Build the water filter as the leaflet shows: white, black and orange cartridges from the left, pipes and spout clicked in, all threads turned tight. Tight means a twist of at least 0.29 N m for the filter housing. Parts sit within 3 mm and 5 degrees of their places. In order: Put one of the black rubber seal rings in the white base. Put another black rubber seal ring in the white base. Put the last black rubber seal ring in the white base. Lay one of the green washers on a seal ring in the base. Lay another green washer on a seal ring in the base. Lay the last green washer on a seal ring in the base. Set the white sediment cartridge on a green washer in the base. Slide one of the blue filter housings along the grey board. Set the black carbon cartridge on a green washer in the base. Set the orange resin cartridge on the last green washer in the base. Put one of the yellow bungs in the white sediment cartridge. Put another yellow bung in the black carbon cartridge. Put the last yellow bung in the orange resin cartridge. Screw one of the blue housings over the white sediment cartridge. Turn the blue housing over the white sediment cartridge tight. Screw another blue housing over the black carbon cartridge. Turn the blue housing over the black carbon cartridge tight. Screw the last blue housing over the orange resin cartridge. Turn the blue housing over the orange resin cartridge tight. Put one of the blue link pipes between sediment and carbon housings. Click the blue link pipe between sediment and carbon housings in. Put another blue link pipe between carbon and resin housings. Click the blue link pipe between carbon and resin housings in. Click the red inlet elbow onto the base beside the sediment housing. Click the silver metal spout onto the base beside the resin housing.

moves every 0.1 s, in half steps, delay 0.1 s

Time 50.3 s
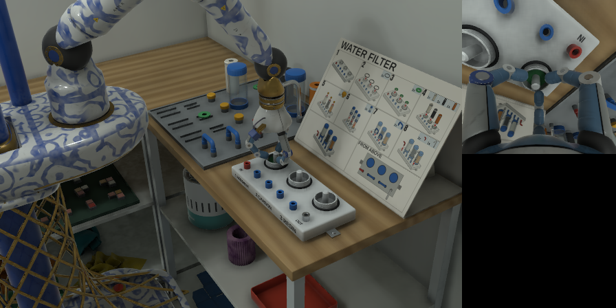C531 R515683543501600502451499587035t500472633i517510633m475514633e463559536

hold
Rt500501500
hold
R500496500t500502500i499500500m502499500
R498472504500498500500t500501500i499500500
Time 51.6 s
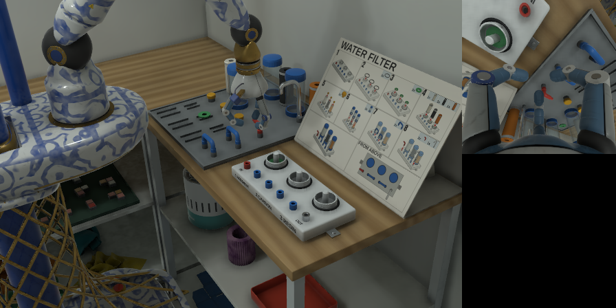C531 R501670567501600501439500579038t500473633i523514633m477513632e452545549

R444494593499484501500
R444502593499484501500
R444508593501484501500
R444516590501484501500
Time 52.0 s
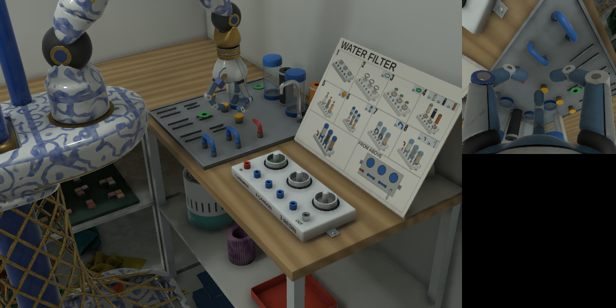C531 R490669587501600500430500571038t500473633i523514633m477513632e448542560

R444522590500484503500
R445526592499484501500
R447526588500484500500
R452528578500486500500
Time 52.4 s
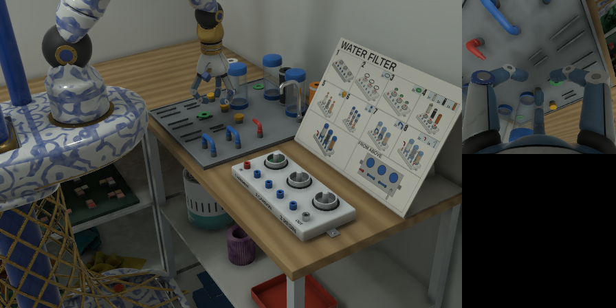C531 R478673607500600500422500562038t500473633i523514633m477513632e448543573

R460528566501488501500
R473526545
R484520525
R492510510
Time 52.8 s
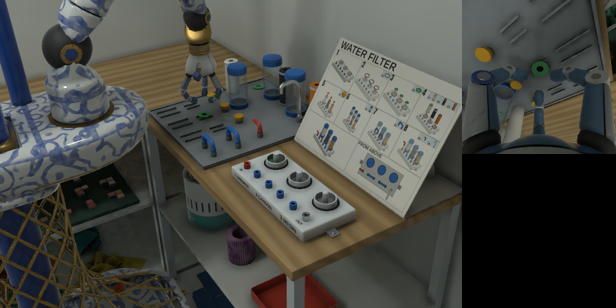C531 R469679621500600500417500556038t500473633i523514633m477513632e449548584

R497504503
hold
hold
hold
R501522499t500499500i501500500m498501500
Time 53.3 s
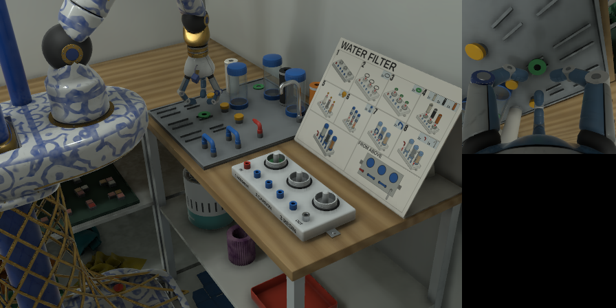C531 R468681622500600500417499556038t500473633i523514633m477513632e449549585

R503544497
R504546499
R501534499t500499500
R500526500
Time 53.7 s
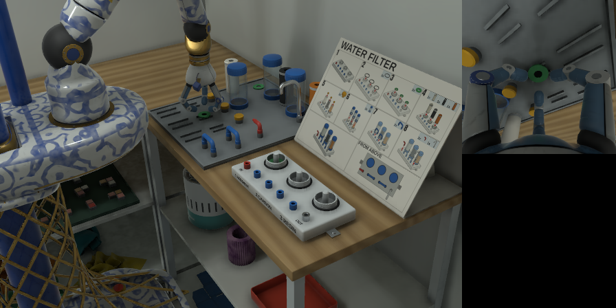C531 R469688622499600500417499556040t500472633i524514633m475514632e452553589

R500520500
R500510500
hold
R499500499
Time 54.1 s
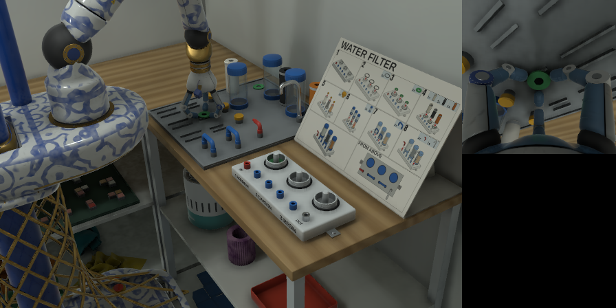C531 R469692622499600500417499556041t500471633i524514633m475514632e454556591

hold
R500500500t500503500i497499500m502499500
Rt500506500i495497500m504498500
hold
Rt500504500i496497500m504498500
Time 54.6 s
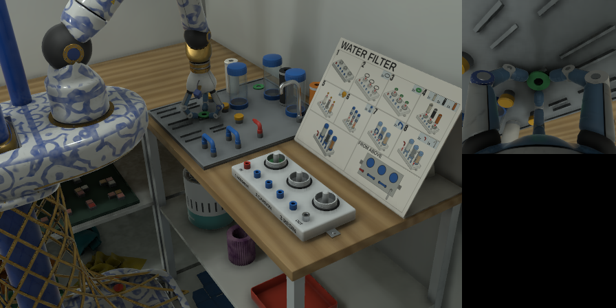C531 R469692622500600500417500556037t500474633i522513633m476514632e454556591

Rt500499500i499499499m501499500
Rt500501498i496498497m504498498
R500500500i495497497m504497497
R500492500t500503498m505497497
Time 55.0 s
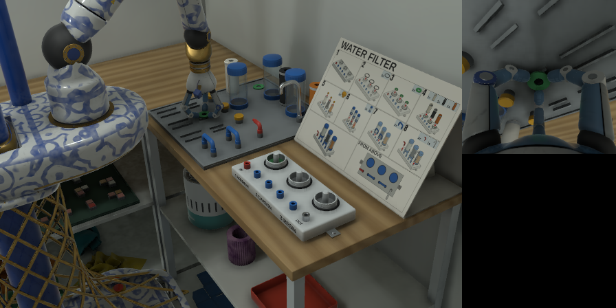C531 R469692622500600500417500556033t500475633i520512633m478513633e454556591

R501482499
R506478489m504498499
R516478475500502500500
R530476452500506500500
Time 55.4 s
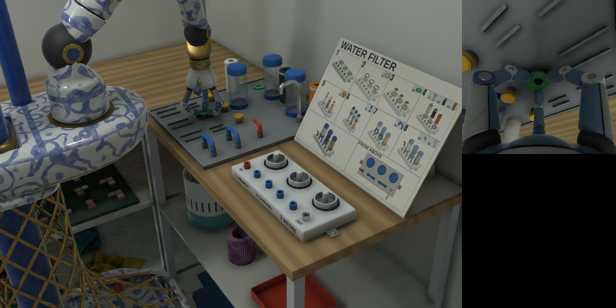C531 R469689621500600500417500556031t500475632i520511632m479512632e453554589

R545472430500510500500m503497498
R551470416500512500500
R553470412499512499500
R553470412499512499500
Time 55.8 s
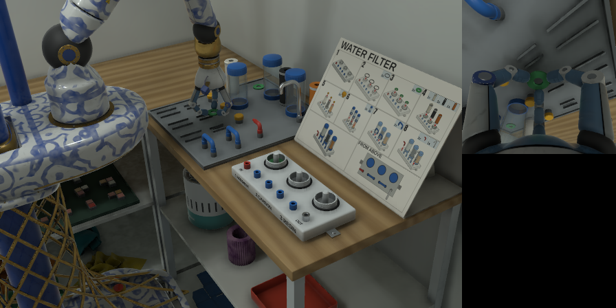C531 R478683607500600501421500561031t500476632i520511632m479512632e454550576

R554470411499514501500
R556470410499514501500
R556470410500512500500i497499499
R556474410499512499500t500502499m502498498
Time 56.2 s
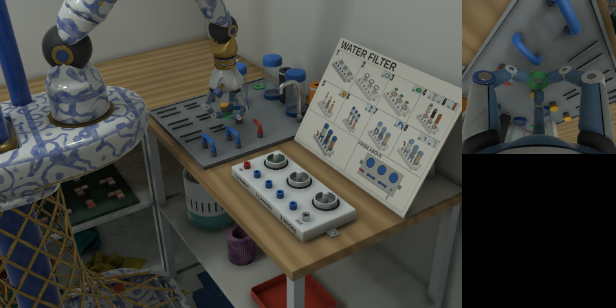C531 R489677588500600500427500569031t500476632i520511632m479512632e454547561

R555480408499512499500
R556488410500512500500
R556492407500512500500m502497499
R556496407499514499500
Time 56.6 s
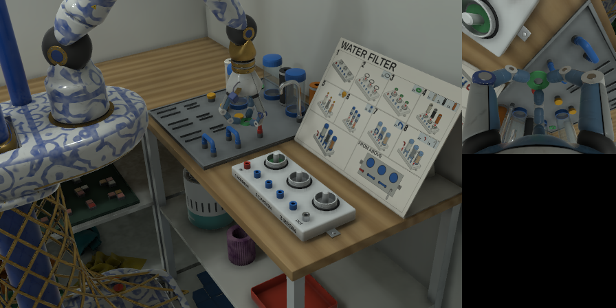C531 R501672568500600500433500575031t500476632i519511632m479512632e454547548

R556500407499514499500
R556504407499512499500
R556506407499512499500i498498499
R556506407499512499500m503497498
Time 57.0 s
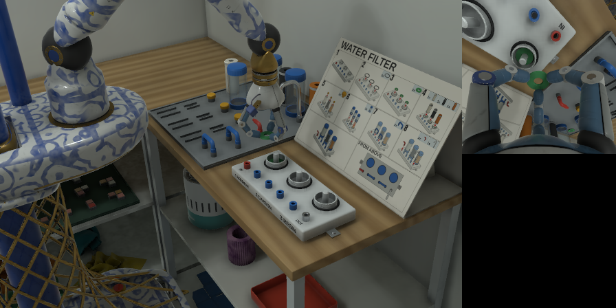C531 R513672548500600500441500581031t500476632i519511632m478511632e457552538

R556506410499514499500t500503499i497497498m504497498
R550510418499514499500
R541512431499510499500i496498498
R528514453499506499500
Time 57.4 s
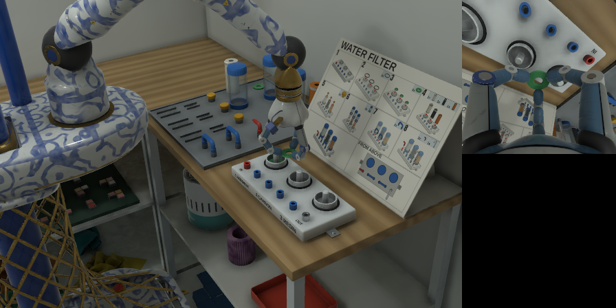C531 R525674529499600500449500586031t500475632i520510633m479511632e461561529

R516516473
R508510488
hold
hold
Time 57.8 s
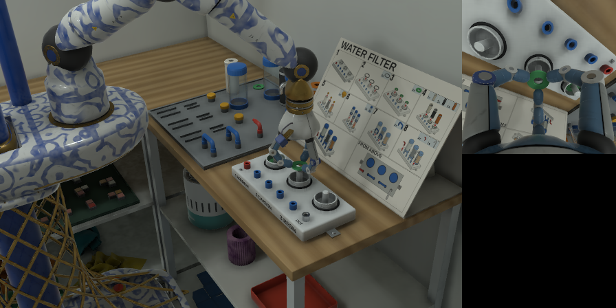C531 R529677522500600499451500587031t500475632i520510633m479511632e464566526

hold
hold
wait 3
R501498501
hold
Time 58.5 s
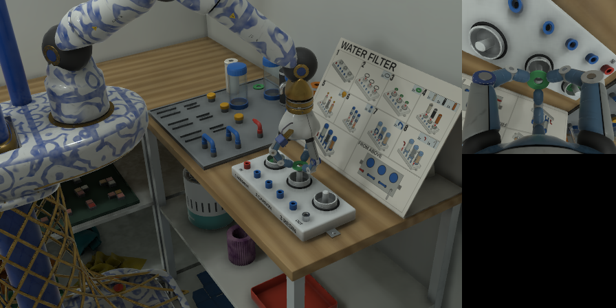C531 R529676522500600499451501587031t500475632i520510633m479511632e464566526

hold
hold
R499510501503500503500
R497520500505500506500
R497524500
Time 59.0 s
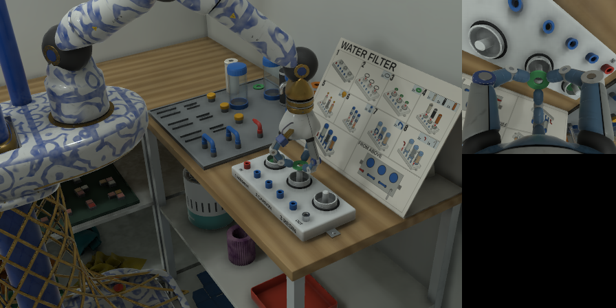C531 R529677522499600500451500587031t500475632i520510633m479511632e464567526

R500522500
R500520500
R500518500t500504499i496497498m504498498
R500512500t500503499i497498499m503499499
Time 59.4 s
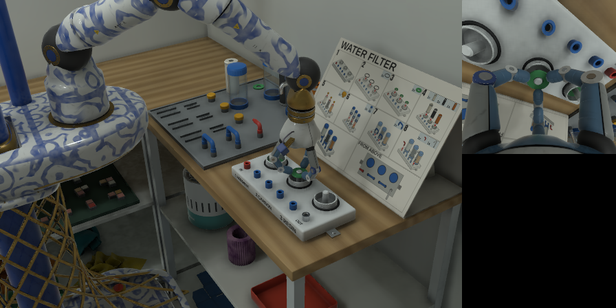C531 R529682522497600502451497587031t500476632i519510633m479511632e466571525

hold
hold
hold
R500498500t500501499i499499499m501499499
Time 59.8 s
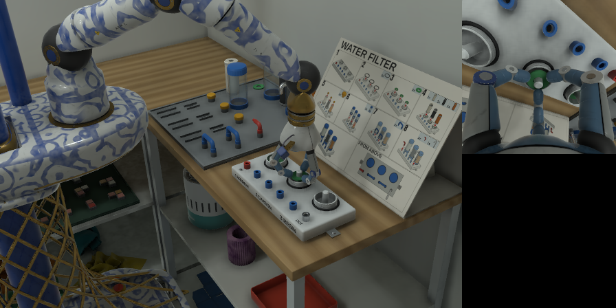C531 R529684522497600502451497587030t500476633i519510633m479511632e466571525

Rt500499500i500500499m500499500
Ri501501500m499501500
Rt500498500i502501500m498501500
Rt500497500i505503500m497502500
Ri504503500m498502500
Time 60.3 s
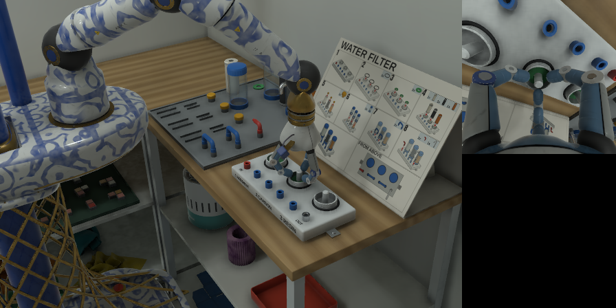C531 R529683522497600502451497587032t500475633i520511633m478511632e466571525

Rt500499500
hold
Rm500501500
hold
R500494500
R500472500500502500500
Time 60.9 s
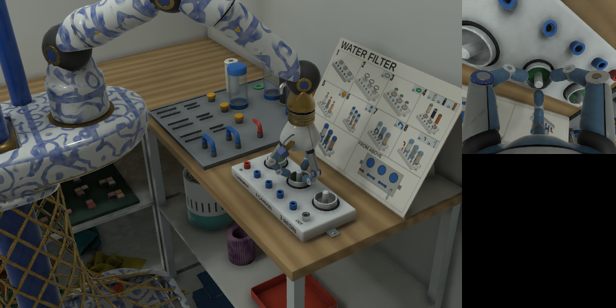C531 R529683522497600502451497587039t500473633i524514633m476513632e466571525

R498450507500504500500
R494446541500510500500
R492454577500518500500
R489464599499522501500
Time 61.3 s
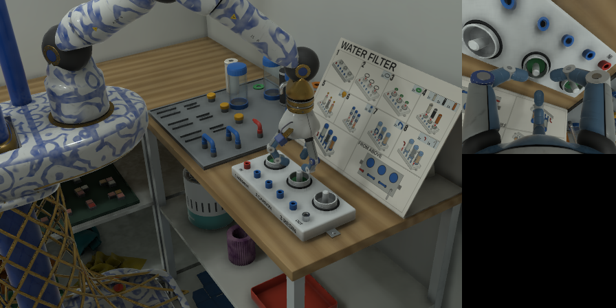C531 R528675525498600502455498589039t500473633i524514633m476513632e464565527

R486470604499522501500
R487472606500520503500
R487472606501520501500
R487474606500520500500
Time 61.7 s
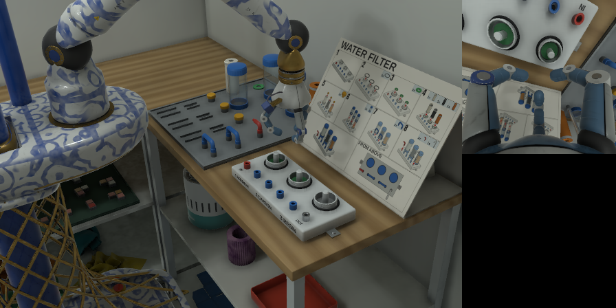C531 R526668547498600501470499595039t500473633i524514633m476513632e462557540

R487474606500522500500
R489474604501520501500
R487474603500520503500
R487472603499520501500
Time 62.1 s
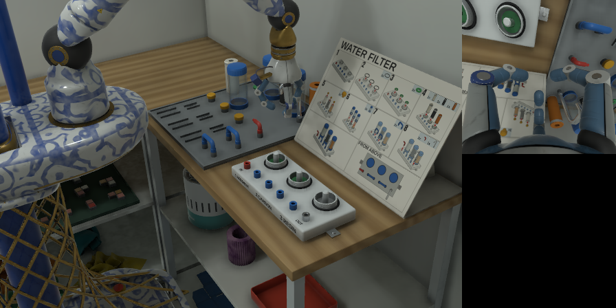C531 R523663570499600501485499599039t500473633i524514633m476513632e460553552

R489474604500520500500
R487478606500522500500
R487484606500522500500
R486490607500520500500
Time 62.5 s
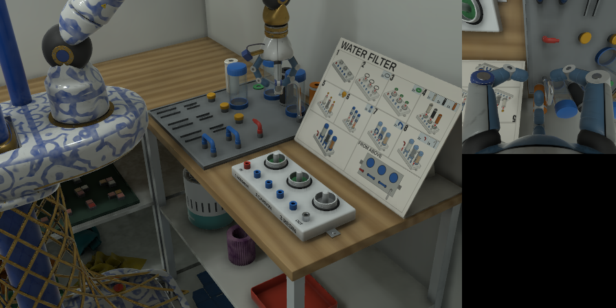C531 R520657592499600500501500600039t500473633i524514633m476514632e459551565

R486498607500520500500
R487502606500520500500
R487502606500520500500
R486502607500520500500
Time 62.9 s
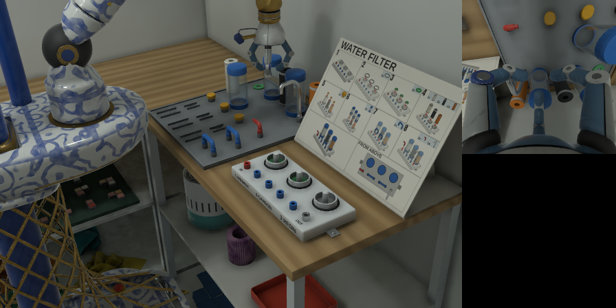C531 R518656615499600500516500599039t500473633i524514633m476514632e459554578

R487502608501522499500
R487502608501522499500
R487502606501520499500
R487502606500520500500
